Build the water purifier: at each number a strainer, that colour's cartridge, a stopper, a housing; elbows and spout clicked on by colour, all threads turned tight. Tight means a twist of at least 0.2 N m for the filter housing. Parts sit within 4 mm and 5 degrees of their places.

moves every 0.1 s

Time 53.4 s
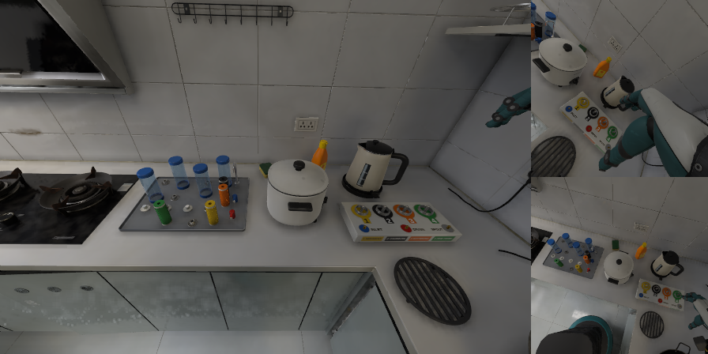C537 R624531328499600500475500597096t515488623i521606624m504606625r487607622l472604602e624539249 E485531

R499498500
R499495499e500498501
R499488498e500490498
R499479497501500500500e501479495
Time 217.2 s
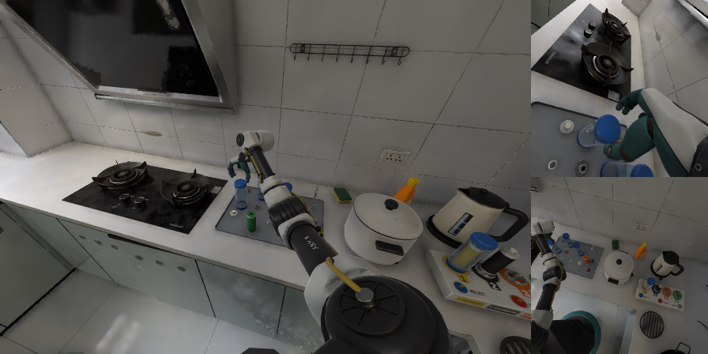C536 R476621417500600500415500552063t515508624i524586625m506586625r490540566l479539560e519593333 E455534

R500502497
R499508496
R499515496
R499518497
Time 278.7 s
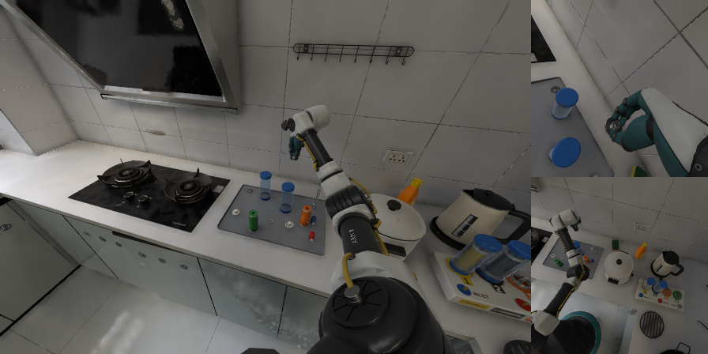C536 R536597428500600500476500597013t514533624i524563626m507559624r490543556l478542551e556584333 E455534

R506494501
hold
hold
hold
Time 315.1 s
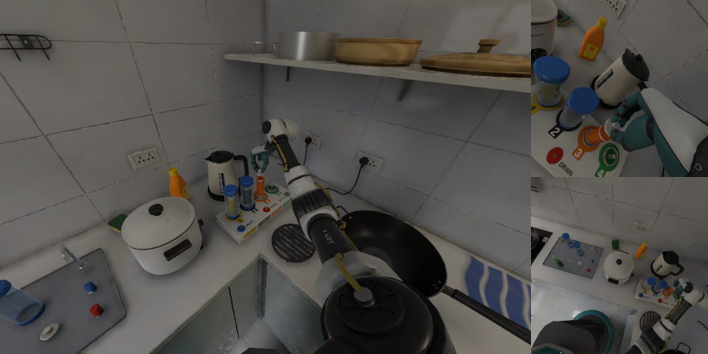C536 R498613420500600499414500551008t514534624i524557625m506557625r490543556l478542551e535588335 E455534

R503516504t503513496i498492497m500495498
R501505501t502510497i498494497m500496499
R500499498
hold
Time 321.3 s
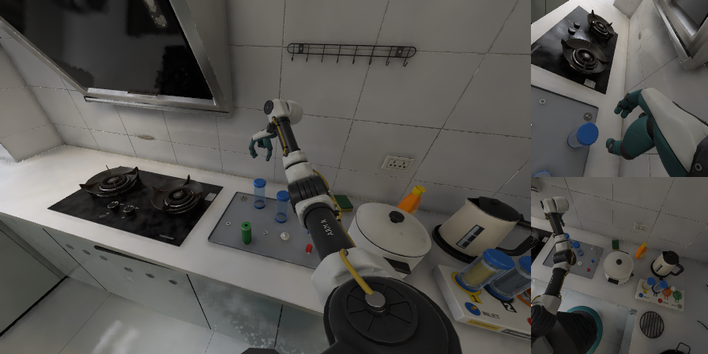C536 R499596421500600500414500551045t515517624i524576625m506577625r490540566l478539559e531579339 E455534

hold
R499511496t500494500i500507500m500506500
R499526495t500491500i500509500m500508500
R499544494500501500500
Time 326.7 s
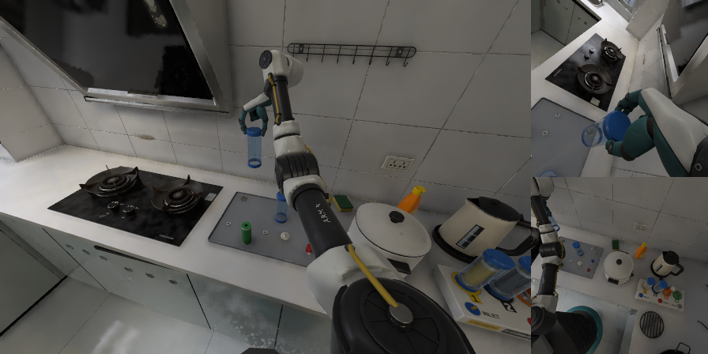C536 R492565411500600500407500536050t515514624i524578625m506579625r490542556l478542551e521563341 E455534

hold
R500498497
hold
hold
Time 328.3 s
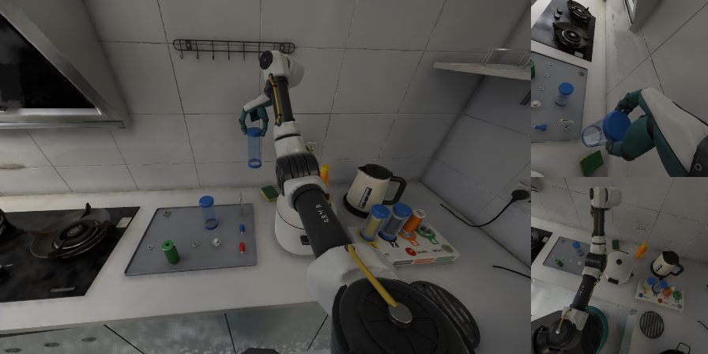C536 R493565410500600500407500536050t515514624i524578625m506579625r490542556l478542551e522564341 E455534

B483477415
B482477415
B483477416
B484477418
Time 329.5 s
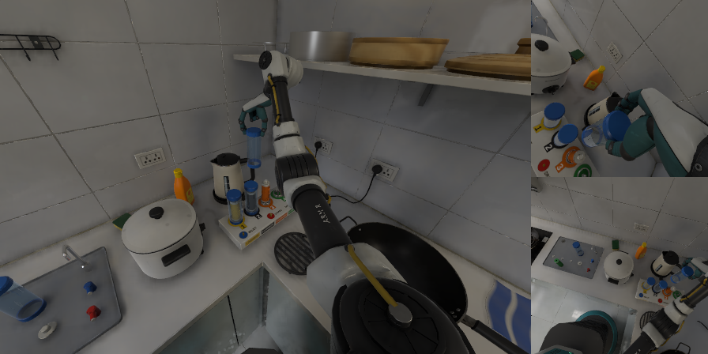C536 R492565410499600500407500536050t515514624i524578625m506579625r490542556l478542551e520564341 E455534

B496493476
B497496486
hold
hold
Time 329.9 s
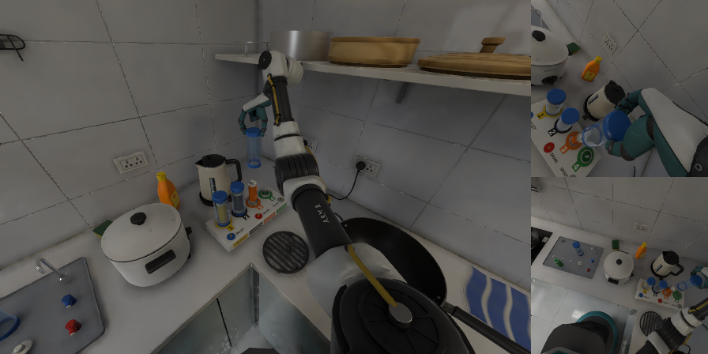C536 R492565410500600500407500536050t515514624i524578625m506579625r490542556l478542551e520563341 E455534

hold
hold
hold
R500507498
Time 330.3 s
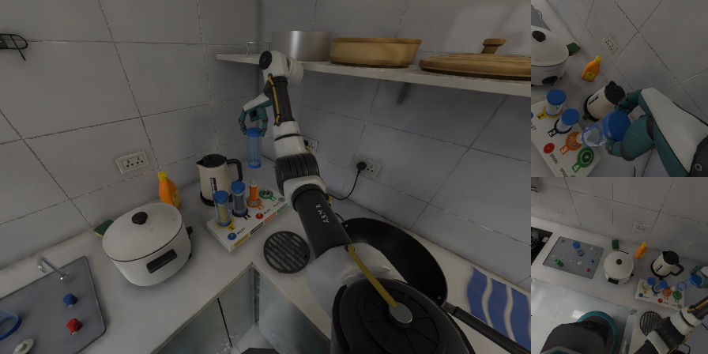C536 R492565410500600500407500536050t515514624i524578625m506579625r490542556l478542551e521563341 E455534

R498518499
R497530500
R497535500
R497533500500499500500
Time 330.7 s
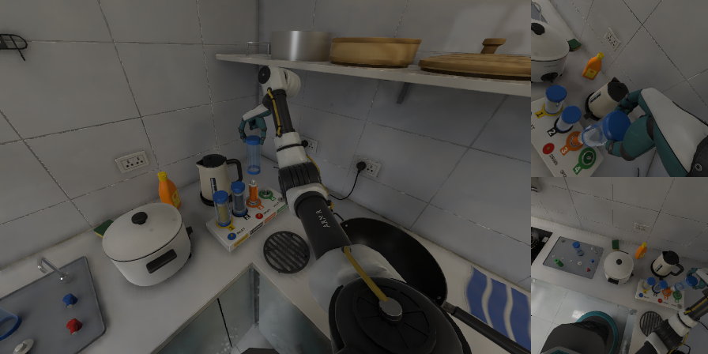C536 R491575411500600500407500536050t515514624i524578625m506579625r490542556l478542551e524571340 E455534

R497525499
R499512498
hold
hold
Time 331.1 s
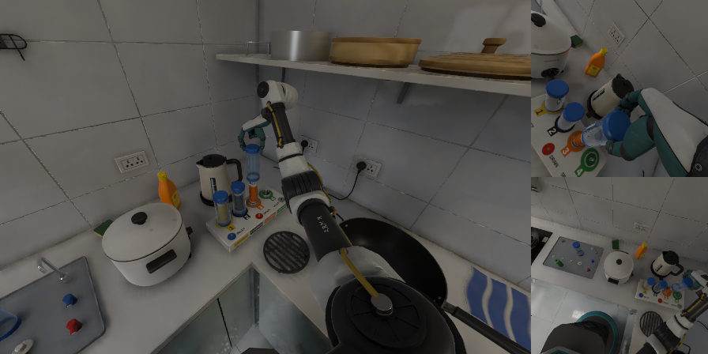C536 R491582411500600500406500535050t515514624i524578625m506579625r490542556l478542551e526576339 E455534

R500498498
hold
R500502498
R500508496
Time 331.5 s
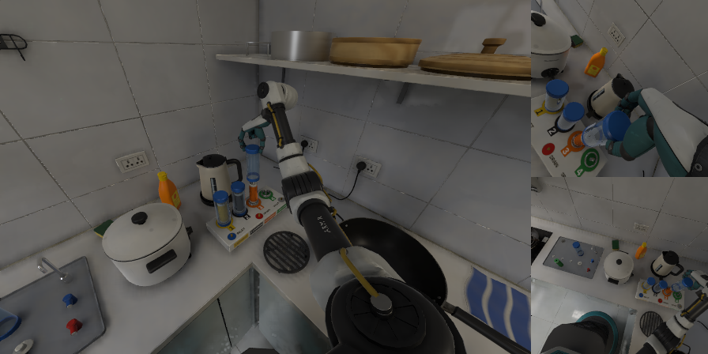C536 R491583411500600500406500535050t515514624i524578625m506579625r490542556l478542551e526576340 E455534

R500516496500500499500
R500523497
R500530498
R500537498i498486498m501488498r500501499
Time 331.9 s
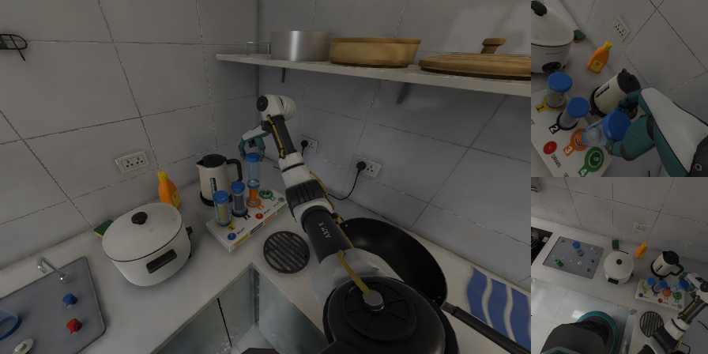C536 R491593411501600499406501535050t515514624i524578625m506579625r490542556l478542551e530582338 E455534

R500540498
R500541498
R501536498
R500528498
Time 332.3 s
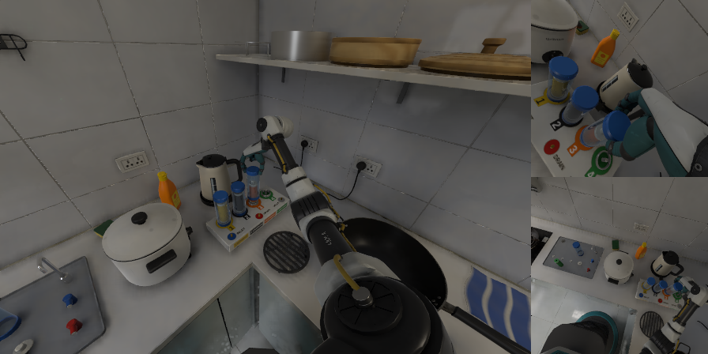C536 R491609411501600499406501535050t515514624i524578625m507579625r490543555l478542551e534590335 E455534

R500518498
R500511498
R500507498
R500506498
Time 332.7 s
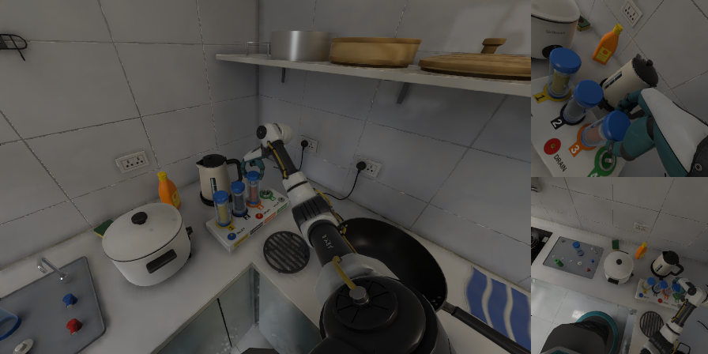C536 R491614411501600499406501535050t515514624i524578625m507579625r490543555l478542551e535593333 E455534

R500505498
hold
hold
hold
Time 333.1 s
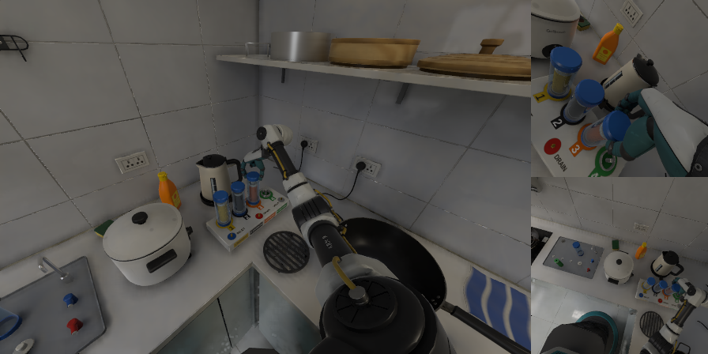C535 R491615411500600500406500535050t515514624i524578625m507579625r490543555l478542551e535593334 E455534

R500502499500512500500
R500502499500525500500
R500503499500539500500
R500500499500548500500
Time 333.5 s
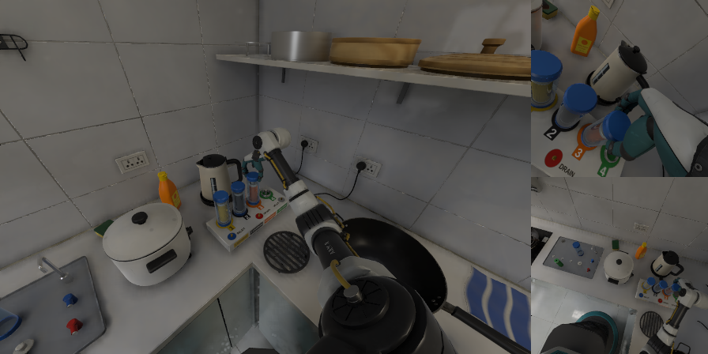C536 R491615411500600500424500565050t514514624i524578625m507579625r490543555l478542551e538598331 E455534

R501500498500553500500
R501500499500555499500
R501500499500555499500
R501500498500555499500
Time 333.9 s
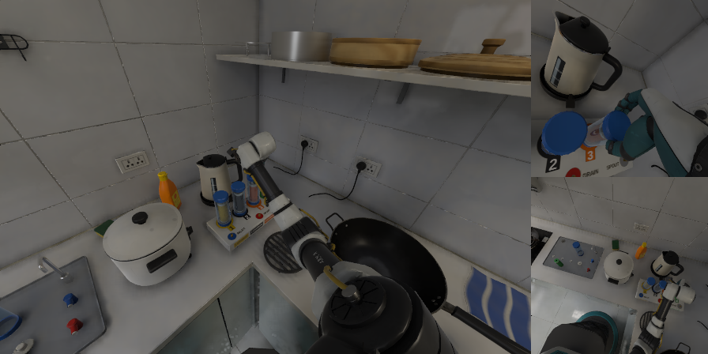C536 R491615412500600500485500599050t515514624i524578625m507579625r490543555l478542551e529606326 E455534

R502500498500555499500
R502500498499555499500
R502500498499555499500
R502500498500555499500
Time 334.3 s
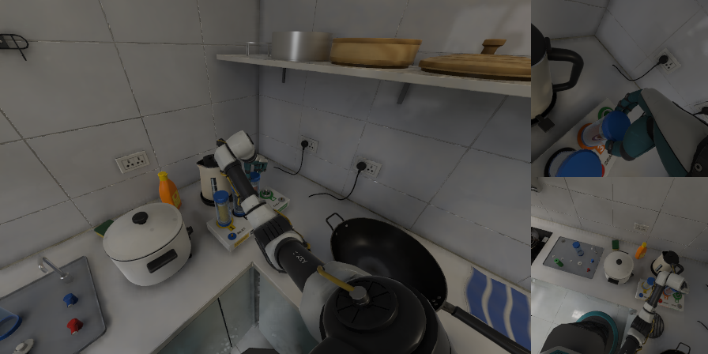C536 R491615412499600499553501585050t515514624i524578625m507579625r490543555l478542551e511603325 E455534

R501500497500552499500
R501500497500548499500
R501500497499541499500
R501500497499535499500
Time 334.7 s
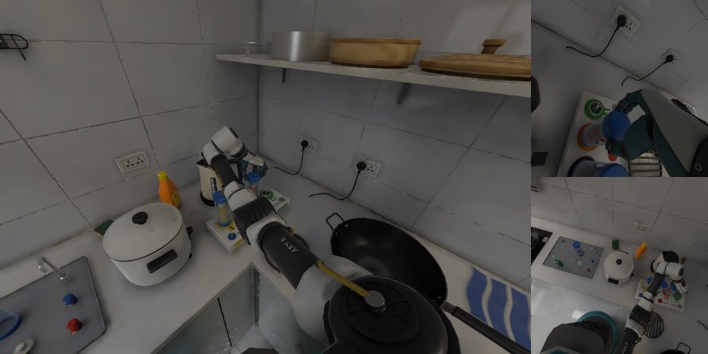C536 R491615412500600500591500541050t515514624i524578625m507579625r490543555l478542551e497589328 E455534

R501500497500525499500
hold
hold
R501500497499501500500
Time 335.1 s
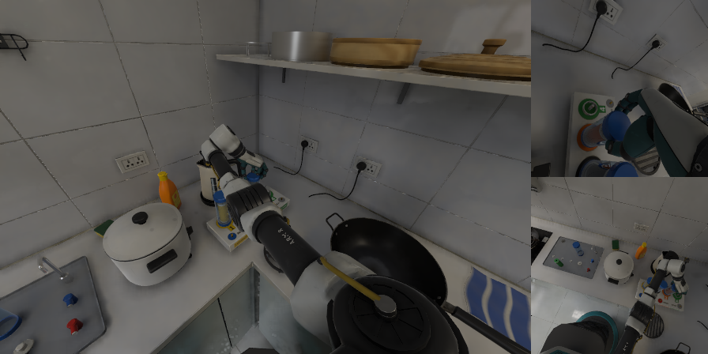C536 R491615412500600500597500525050t515514624i524578625m507579625r490543555l478542551e494580330 E455534

hold
Rt503527494m499487497
hold
Rt502521497i499490499m499490498
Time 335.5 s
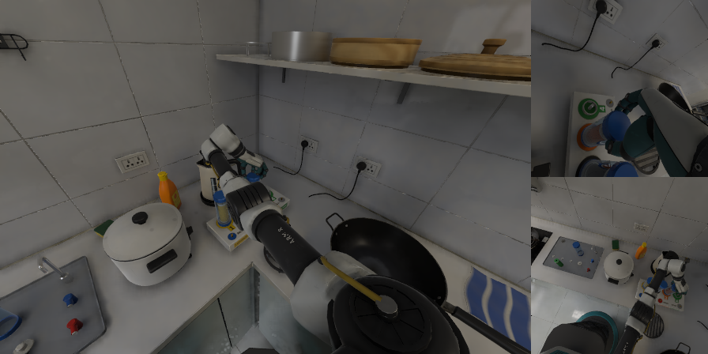C536 R491615412500600500597500525050t516514624i524578625m507579625r490543555l478542551e493579330 E455534

Rt500507500i500496500m500497500
R501500497500499500500t499499500i500501500m501501500
R501499497500498500500t500497500i500503500m501503500
R501499497500495500500t500497500i500504500m500504500
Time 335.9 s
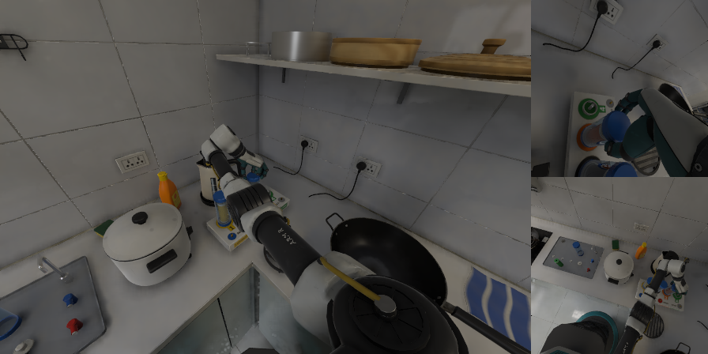C536 R491616411500600500596500526055t516511624i524581625m508581625r490543555l478542551e494580330 E455534

R500498497500486500500
R500497497500475500500
R501497497500464500500r500499502l500499501
R501497498500456500500r500498506l501498505
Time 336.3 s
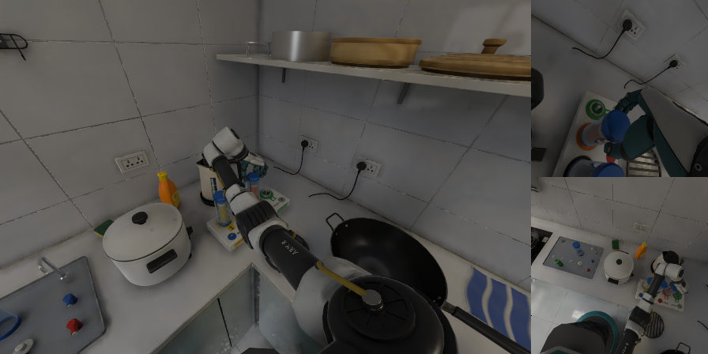C536 R491615411500600500581500558058t516510625i524583626m507583626r490542556l478542551e499592327 E455534

R501497498500450500500t499501500m499500500r500499504l500498504
R500497499500447500500i499500500r500497504l501498506
R500497499500444500500r500499505
R499497498500444500500l501499504
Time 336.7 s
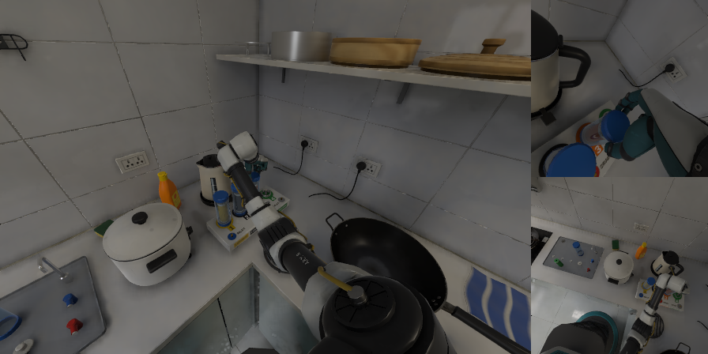C536 R491615411501600499524501597058t515510625i524583626m506583626r490540563l479539558e513605324 E455534

R499496498500443500500
R499496498500444501500r500500502
R500496499499444501500
R500497498499444501500
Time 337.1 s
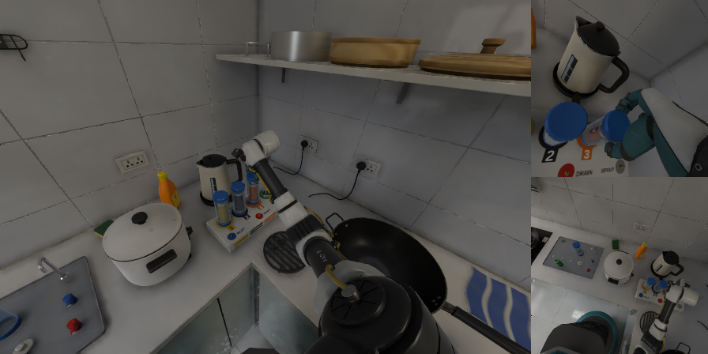C536 R491615411502600499452501588058t515511625i523583626m506583626r490540566l479539559e532605327 E455534

R500497499499445501500
R500497499499445501500
R501496500499448502500
R501496499500453501500
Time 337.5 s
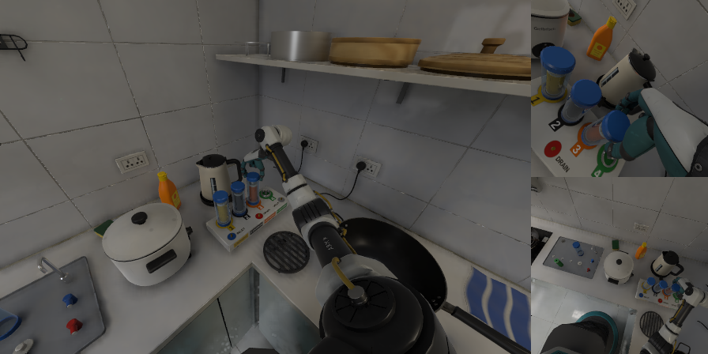C536 R491615411501600499407501536058t515511625i523583626m506583626r490540566l479539559e536594333 E455534

R500496498500466501500
R499497497500482501500
hold
R501498498
